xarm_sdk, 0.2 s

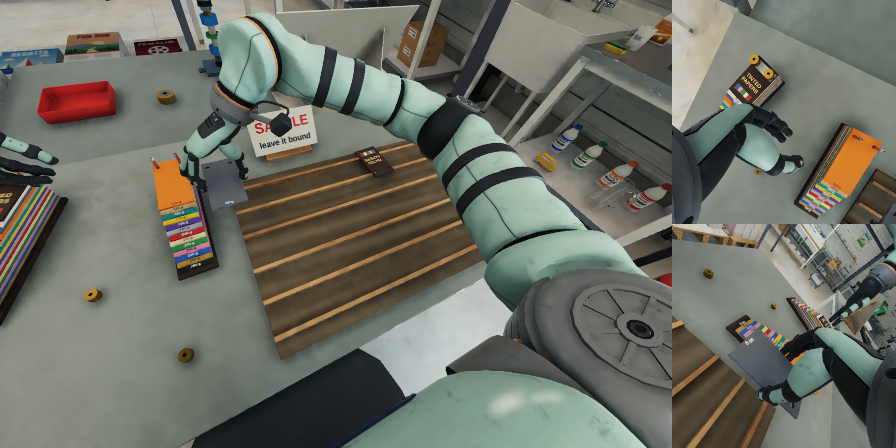R 510 -7 103, -1 0 -100, -3 100 0, 54, tips 15 6 105, 18 72 106, 4 72 106. L 571 212 147, -10 -72 -69, -25 -65 72, 30, tips 13 -18 104, 20 -60 106, 5 -61 105. Base. Head -26 46. Camera 175 -34 429, 46 -30 -84, -42 -90 9
right.set_servo_cartesian([509.9, -7.5, 103.4, 179.9, -0.7, -178.2])
right.set_gripper_position(565)
right.move_thumb(14.9, 5.9, 104.7)
right.move_index(17.8, 72.4, 106.1)
right.move_middle(3.5, 71.8, 105.7)
left.set_servo_cartesian([571.2, 211.6, 147.4, 133.9, -6.6, -14.3])
left.set_gripper_position(316)
left.move_thumb(12.8, -18.1, 104.3)
left.move_index(19.7, -60.4, 105.6)
left.move_middle(5.3, -60.8, 105.3)
base.move(0.0, 0.0, 0.0)
head.move(-25.7, 45.9)

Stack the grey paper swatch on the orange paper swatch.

right.set_servo_cartesian([543.7, 31.1, 104.8, 179.7, 0.1, -178.3])
right.set_gripper_position(412)
right.move_thumb(14.9, 17.1, 104.4)
right.move_index(17.7, 68.1, 106.2)
right.move_middle(4.0, 65.7, 105.2)
left.set_servo_cartesian([571.2, 211.7, 147.4, 133.8, -6.6, -14.3])
left.set_gripper_position(318)
left.move_thumb(12.9, -17.2, 104.7)
left.move_index(19.6, -60.5, 105.6)
left.move_middle(5.2, -60.9, 105.3)
